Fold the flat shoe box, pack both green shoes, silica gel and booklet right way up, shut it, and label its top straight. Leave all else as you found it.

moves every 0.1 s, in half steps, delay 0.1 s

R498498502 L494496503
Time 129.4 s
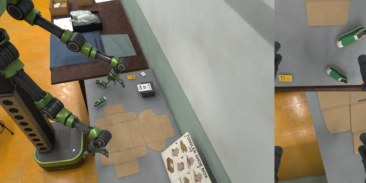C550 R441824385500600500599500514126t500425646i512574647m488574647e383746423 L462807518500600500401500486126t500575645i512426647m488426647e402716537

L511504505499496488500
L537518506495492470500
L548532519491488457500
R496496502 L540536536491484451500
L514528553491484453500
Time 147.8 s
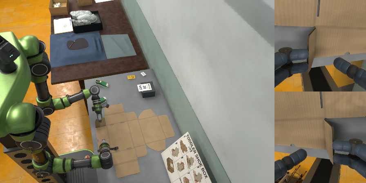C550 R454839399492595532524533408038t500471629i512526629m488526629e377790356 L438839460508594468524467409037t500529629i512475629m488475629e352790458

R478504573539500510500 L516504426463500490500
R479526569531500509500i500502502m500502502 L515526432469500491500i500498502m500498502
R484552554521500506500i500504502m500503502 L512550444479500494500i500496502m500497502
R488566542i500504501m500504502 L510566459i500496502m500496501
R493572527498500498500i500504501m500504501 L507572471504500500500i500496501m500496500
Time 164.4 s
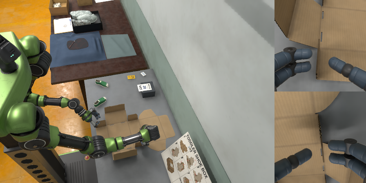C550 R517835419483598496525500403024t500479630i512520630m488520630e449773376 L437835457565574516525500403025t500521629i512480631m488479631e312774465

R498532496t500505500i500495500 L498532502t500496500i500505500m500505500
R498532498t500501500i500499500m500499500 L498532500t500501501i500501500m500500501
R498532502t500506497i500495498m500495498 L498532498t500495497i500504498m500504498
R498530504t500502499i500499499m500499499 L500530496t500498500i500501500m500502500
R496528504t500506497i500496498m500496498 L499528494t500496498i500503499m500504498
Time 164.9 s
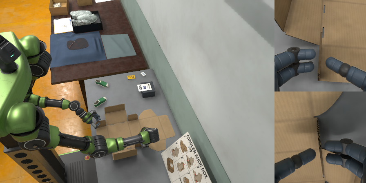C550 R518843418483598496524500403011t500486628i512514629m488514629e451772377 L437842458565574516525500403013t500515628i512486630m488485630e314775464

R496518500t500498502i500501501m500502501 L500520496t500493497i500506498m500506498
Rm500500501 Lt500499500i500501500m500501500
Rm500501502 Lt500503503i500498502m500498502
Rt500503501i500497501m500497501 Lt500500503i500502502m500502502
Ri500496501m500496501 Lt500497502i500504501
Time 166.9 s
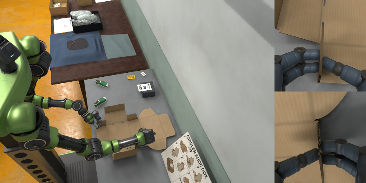C550 R516845418496600499526500403000t500493628i512507630m488507630e444777375 L439844458555582514526500403000t500507628i512493630m488493630e318778463

R473484493512496458500 L525484505488496542500
R471486493513496456500 L527484507487496544500
R469486493513496454500 L529486507487496546500
R467488494515496454500i500489493 L529488509485496546500t500489493m500511494
R465492494515496454500 L531490507485496546500
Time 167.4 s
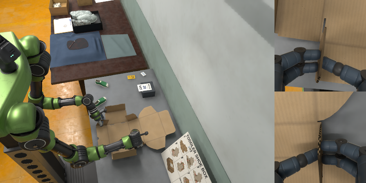C550 R512841417526596507528500404000t500492628i512508631m488507629e423788368 L443842459527596508528500404000t500507628i512493630m488492631e335786462

R465494494515496454500 L531492507485496544500
R465496494515494454500 L531494507490496535500
R467498494513494456500 L529496507493496525500
R475500495511496469500 L521496506
R484500498 L512496503
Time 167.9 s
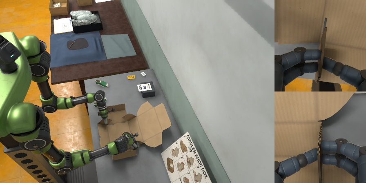C550 R506840416555582517531500405000t500492628i512509631m488507630e402792361 L448841460501600500530500405000t500507629i512493630m488492631e356791463

Li500509495m500512492
hold
hold
Ri500488492m500492496
hold
R492500499502496498500t500510494i500490493m500494497 L508500499500496500500t500491494i500507496m500510494
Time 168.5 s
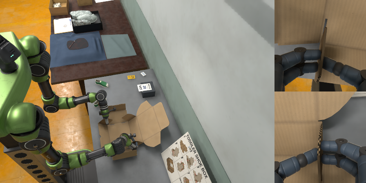C550 R506840415558579519531500405000t500492629i512509631m488507630e397792359 L449841461500600500531500405000t500507629i512493630m488492630e359792464

R484502498501494494500t500508495 L516500502500494500500t500492495i500506497m500509495
R475504497503494494500t500507496i500491494m500495498 L526502503t500493496
R471508495i500491494m500496498 L531506505498496498500t500494496i500505497m500509495
R469510495502496498500t500507496 L533508506t500494496m500509495
R469514495i500491495 L531512507i500504498
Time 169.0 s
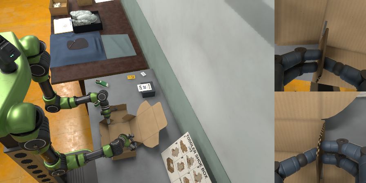C550 R503840415561577521533500406000t500492630i512510631m488507630e394792358 L452841461499600500533500406000t500508629i512494630m488490630e362792464

R469516495m500497498 L531516507500498498500t500494497
R471518495i500492496 L531520505t500495497m500508496
R471522493t500507496 L529524505m500508497
R471524495i500492497 L527526505t500495498
R473526495t500506496 L525528505
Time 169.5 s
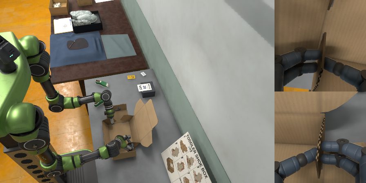C550 R498841414561576522533500406000t500491630i512510629m488507630e389792356 L458843463500600500533500406000t500508628i512493630m488490630e368792465

R473528495m500498499 L523532506i500504498m500509496
R479526496 L519528504
hold
R494514501 L502514500
hold
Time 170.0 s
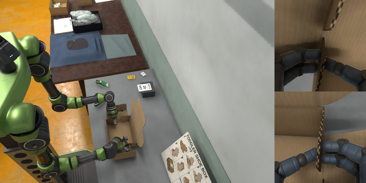C550 R494845412561576522533500406000t500492629i512510629m488507630e385791355 L463848464500600500534500406000t500508629i512494630m488490629e373792466

L498508498
hold
L500500500
hold
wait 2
L500500500500500500500
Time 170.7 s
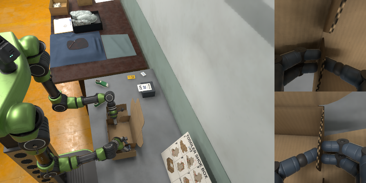C550 R493845412561576522533500406000t500492629i512510629m488507630e385792354 L464848464500600500534500406000t500508629i512493631m488491630e373792466

Ri500493498m500497498
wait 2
R498510502498500502500 Li500504497m500508497
R494512501498504502500 Lt500498499i500502499m500504499
R492512499500510502500 L500494500500502498500t500501500i500499500m500500499
R490514497500514502500 L500464498503508490500t500502500i500498500m500498500
R490512497500516502500 L498428496506518477500t500503500i500497500m500497500
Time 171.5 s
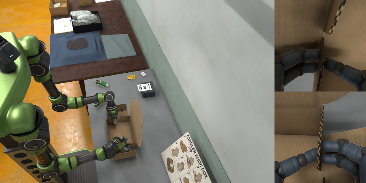C550 R493845412561576520531500405000t500492629i512510630m488508630e384791354 L464847464500600500533500406000t500509629i512493631m488491630e373792466

R490510497498516500500 L493404493505522469500t500504500i500496500m500496500
R489510495498516500500 L483404488500524468500t500507500i500492500m500494500
L465428478491518469500m500496500
L448456467480514468500
L437476459474510469500i500498500
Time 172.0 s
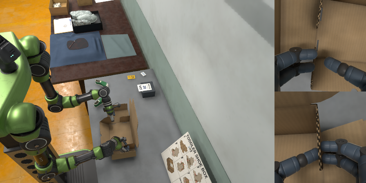C550 R491847411563576513520500402000t500492629i512508629m488508630e382791352 L462831463520598499519496402013t500515629i512486631m488484630e364792465

R496504500 L437482457472510469500
L454488467479506478500
hold
hold
hold
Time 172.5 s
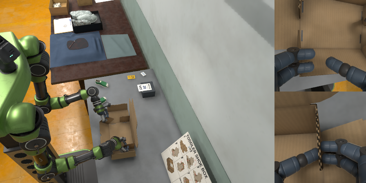C550 R491847411563576512520500402000t500492629i512508629m488508630e381791352 L452827455537591483511477403016t500517629i512484631m488484630e347790460

Ri500495499m500495497
hold
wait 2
L498502500
hold
hold
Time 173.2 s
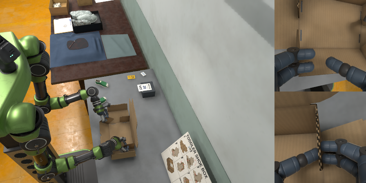C550 R491847411563576512520500402000t500492628i512508630m488508630e381791352 L452827455537591482511477403016t500517629i512484631m488484630e346790459

hold
R498504500500502502500 L463526496499502506500
L433548493498506514500
R496504498 L435556493496506523500
R496506498500502500500 L464542498497504525500
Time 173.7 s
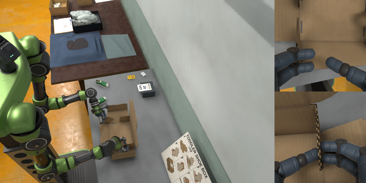C550 R491847411563577512519500402000t500492628i512508630m488508630e381791352 L445832454532593481510476403016t500517629i512484631m488484630e343789458

R496506498500504500500 L500524502496502521500
L527508505498500514500
L539500508499500508500
L545498507
L545502507
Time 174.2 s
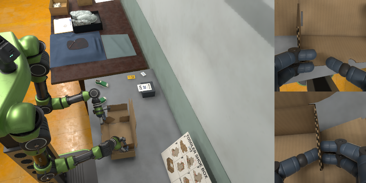C550 R491847411564576511517500401000t500492629i512507630m488508630e381791352 L447835455521595479512476404015t500517629i512486629m488484630e349790460

L545504507i500497503
L545506507i500496503
L543510507
L543514507i500496503
L543516507i500496503
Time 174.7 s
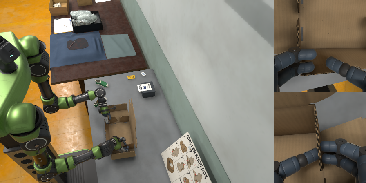C550 R491847411564576511517500401000t500492629i512507630m488508630e381791352 L456836457521596479512476404015t500517629i512485630m488484630e358792463

L543514505
L543512505m500498503
L545508505i500501499m500497504
Rm500494496 L545504507m500496504
L545504507m500495505
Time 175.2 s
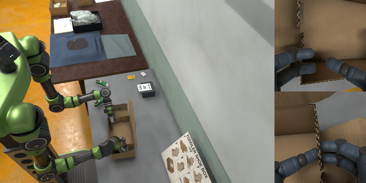C550 R490847411564576511517500401000t500492629i512507630m488508630e381791352 L464837458520596479512477404015t500517629i512482632m488487628e367792465

L545506507i500501499m500495504
L543514507m500494504
L537520506
L525518503
hold
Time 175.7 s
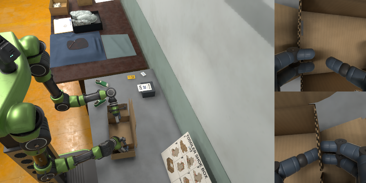C550 R491847411564576511517500401000t500492629i512507630m488508630e381791351 L474839459520596479512476404016t500517629i512484631m488484631e376792467

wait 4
Rt500504498i500497499m500495497
Rt500501500i500499500m500498499 Li500498502m500497501
Rt500499500i500501500m500501500
Rt500498500i500502500m500502500
Rt500497500i500503500m500503500
Rt500496500i500504500m500504500 Li500497502m500498501
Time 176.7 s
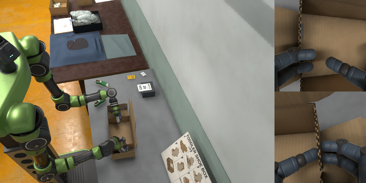C550 R490847411563577511517500401002t500490629i512509630m488510631e381791352 L475839460521596479512477404016t500517629i512485630m488483631e378792468

Rt500493500i500506500m500506500
hold
Lm500499500
hold
R496492500498502502500t500496501i500505501m500504500 Li500496502
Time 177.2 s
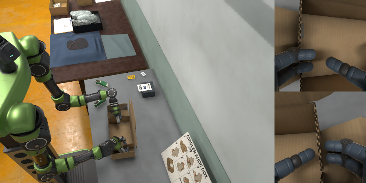C550 R490847411563577511517500401015t500484629i512515630m488515631e381791352 L475839460521596479512477404016t500517629i512485630m488483631e378792468

R484458502493506507500t500488501i500513501m500512500 Li500496503m500500501
R470420501487508511500t500484500i500516500m500516500
R462394498486510516500
R463390494490508519500 Lm500500501
R479404488502500522500t500498500i500503500
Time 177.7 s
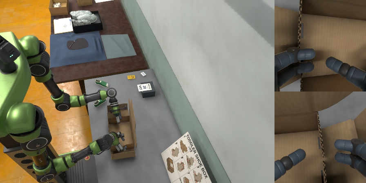C550 R486835411558581503513495401045t500468629i512530630m488530631e380791350 L475839460521596480512477404016t500517629i512484631m488484631e378792468

R494420481515490523500
R504436467522484522500
R511450451526482519500
R516470424522486516500
R519486397517490512500
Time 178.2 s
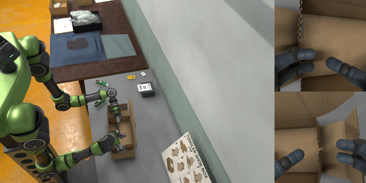C550 R485820405544588518521509403048t500467629i512532630m488532631e382791354 L475839460521596480512477404016t500517629i512484631m488485631e378792468

R523498379511494511500 Lm500498501
R522506373509494511500
R520512375509494511500
R520520387507496511500
R513538420506496513500
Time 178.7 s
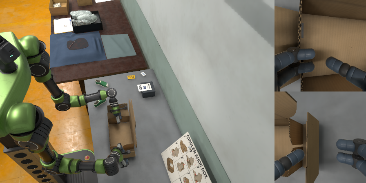C550 R489820380536589529525521405048t500467629i512532630m488532631e389792359 L475839460521596480512477404016t500517629i512484631m488484631e378792468

R507558457504498516500
R502574484502498516500
R500576496502500514500
R498554500
R498528500500500504500
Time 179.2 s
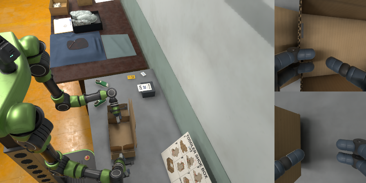C550 R490833372526591532524526407048t500467629i512532630m488532631e396792358 L475839460521596480512477403016t500517629i512484631m488484631e378792468

hold
hold
hold
R494498523506498503500
R493498545515494504500
R491496561523492504500
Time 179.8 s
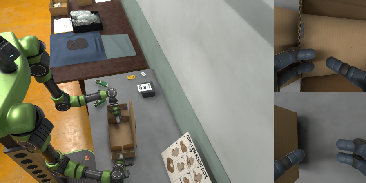C550 R490835373525591533524527407048t500467629i512532630m488532631e396792358 L475839460521596480512477403016t500517629i512484631m488484631e378792468

R491496565526492503500 Li500498501
R491496565531492505500 Lm500498500
R491498565531490505500
R491502565531490505500
R491506565531490505500 Li500497502
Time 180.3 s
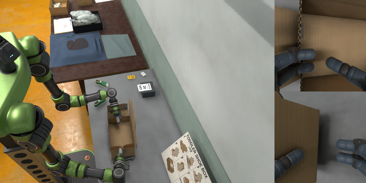C550 R488834387519584551528545415048t500467629i512532630m488532631e397792358 L475839460521596480512477403016t500517629i512484630m488484630e378792468

R489512566529490505500 Lm500499501
R489514566527492505500
R487514566517494506500t500499500
R487510566505498508500
R483508564487502509500 Lm500499501
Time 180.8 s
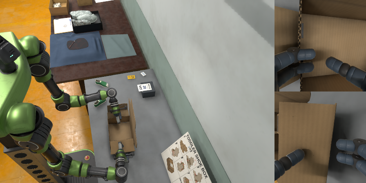C550 R486836401512573568531562428048t500467629i512532630m488532631e400792358 L475839460521596480512477403016t500517629i512484630m488484630e378792468

R480504560475506511500 Li500497503m500500502
R478502553465508510500
R479504545459510509500t500504500i500496500m500496500
R485508532456510503500t500505500i500499500m500495500
R492514519456510499500m500500499 Li500496502
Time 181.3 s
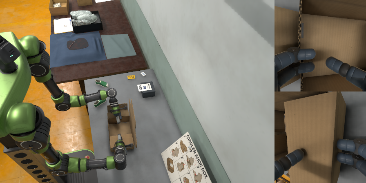C550 R482838413508584553524550417048t500467629i512532631m488532631e397792358 L475839460521596480512477403015t500517629i512484631m488485631e378792468

R497518506455508495500t500500501m500499500 Lm500498501
R500520500455508493500t500503499i500497499m500497499
R502526498455508491500
R502530496455508491500i500496499m500497499 Li500497502
R502540496459508492500t500503500i500497500m500497500 Lm500498501
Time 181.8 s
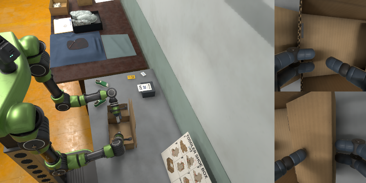C550 R482842415512596525519522405042t500471629i512530630m488529630e396792358 L475839460521596480512477403016t500517629i512484631m488485631e378792468

R501542494467506494500t500502500
R502534496479504496500t500502500i500498500
Rt500502500i500498500m500497500
Rt500502500i500498500
Rt500502500i500498500m500498500
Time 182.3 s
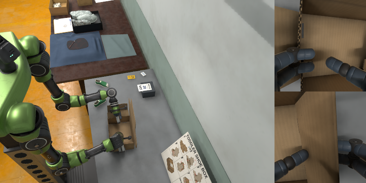C550 R482849413517598500515497401035t500474628i512526630m488526630e397792359 L475839460521596480512477403016t500517629i512484631m488484631e378792468

Rt500502500i500498500m500498500
Rt500502500i500498500 Li500498501
Rt500502500i500498500m500498500 L500500500500500500500
Rt500503500i500498500m500497500
Rt500504499i500497499m500497499 Lm500498500
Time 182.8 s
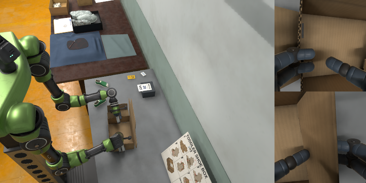C550 R482850413517598500515497401031t500476628i512524630m488523630e397792359 L475839460521596480512477403016t500517629i512484631m488484631e378792468

Rt500504498i500497499m500496499 L498500498
Rt500505498i500496499m500496499
Rt500505498m500495499 Li500499501
Rt500506498i500496499 L498504498
Rt500506498i500495499m500495499 L498508498496500500500m500501500
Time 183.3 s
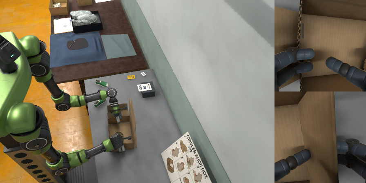C550 R482850413517598500515497401028t500478628i512522630m488522630e397792359 L475839460521596480512477403017t500517629i512483631m488482631e377792468

Rt500506498m500494498 Li500500501
Rt500507497i500494498m500493497 Lm500501500
Rt500507497i500493498 Lm500501500
Rt500508497m500492498
Ri500492497m500492497
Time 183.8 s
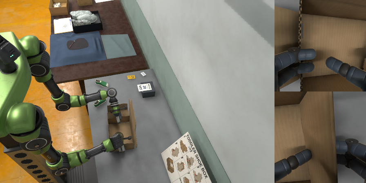C550 R482850413517598500515497401025t500480628i512521630m488521630e397792359 L475839460521596479512476404015t500517629i512485630m488484630e378792468

Rt500508496m500491497 Li500497502
Rt500508496i500492497
Rt500509496 Li500496502
R498498502t500509495i500491496m500491496 Lm500499501
hold
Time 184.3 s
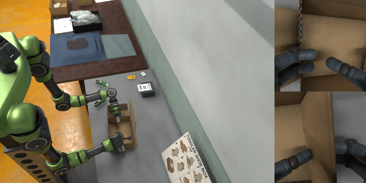C550 R482850413517598500515497401023t500481628i512520630m488520630e397792359 L475839460521596479512476404015t500517629i512486630m488485630e378792468

Rt500509495m500490496 Li500496502
Li500496502
R498502502t500510495i500490497m500489496 Li500496502
R498514500504500500500t500511494i500489496m500488495 Li500496502
R500528498506500501500 Lm500499501
